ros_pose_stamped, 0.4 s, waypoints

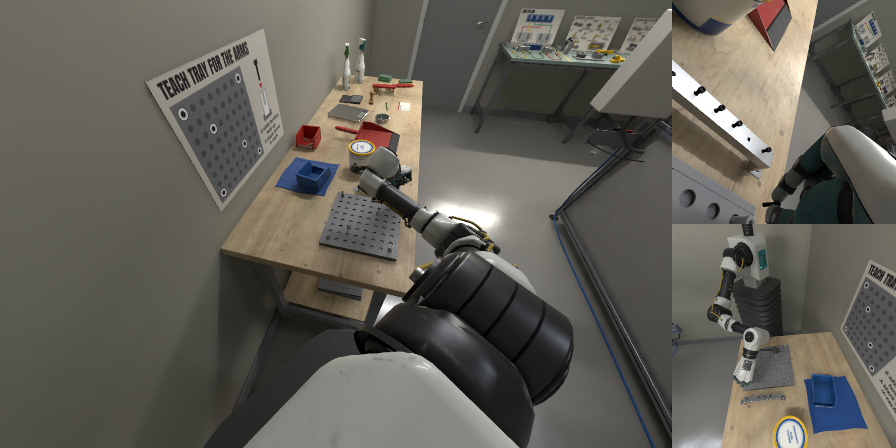R 352 -645 982, -29 -18 -94, 41 -91 4, 0, tips 15 36 125, 16 54 126, 7 44 69, -10 40 62, -21 40 56. Base. Head -43 50. Camera 47 -59 1542, 47 -43 -77, -68 -74 0
pose: {position: {x: 0.3519, y: -0.6452, z: 0.9821}, orientation: {x: 0.963, y: 0.205, z: -0.163, w: 0.058}}
gripper: {position: 0.0000}
thumb: {thumb_x: 0.0147, thumb_y: 0.0362, thumb_z: 0.1245}
index: {index_x: 0.0162, index_y: 0.0542, index_z: 0.1257}
middle: {middle_x: 0.0067, middle_y: 0.0436, middle_z: 0.0693}
ring: {ring_x: -0.0096, ring_y: 0.0405, ring_z: 0.0618}
little: {little_x: -0.0214, little_y: 0.0402, little_z: 0.0559}
base: {forward: 0.0000, left: 0.0000, turn_left: 0.000}
head: {pan: -0.744, tilt: 0.875}

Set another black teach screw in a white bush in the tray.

pose: {position: {x: 0.3382, y: -0.6371, z: 0.9756}, orientation: {x: 0.966, y: 0.192, z: -0.166, w: 0.054}}
thumb: {thumb_x: 0.0152, thumb_y: 0.0395, thumb_z: 0.1243}
index: {index_x: 0.0171, index_y: 0.0504, index_z: 0.1244}
middle: {middle_x: 0.0066, middle_y: 0.0437, middle_z: 0.0692}
ring: {ring_x: -0.0096, ring_y: 0.0405, ring_z: 0.0617}
little: {little_x: -0.0212, little_y: 0.0403, little_z: 0.0558}
